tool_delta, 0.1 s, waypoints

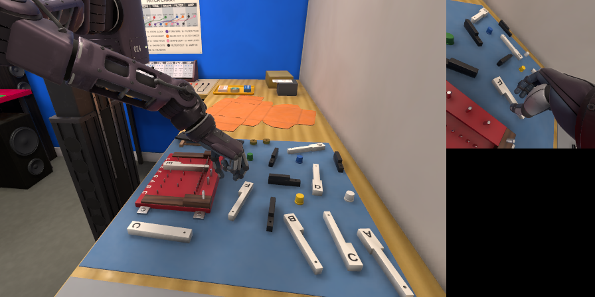R 6 299 453, 1 100 0, 100 -1 -9, 19, tips 13 24 105, 20 55 106, 5 55 105, -8 34 56, -18 33 50. Base. Camera 374, -1 46 89, 100 2 0

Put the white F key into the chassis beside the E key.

R483519508499500530499t500500500i500500500m500501501r500500500l500501499 B501500500
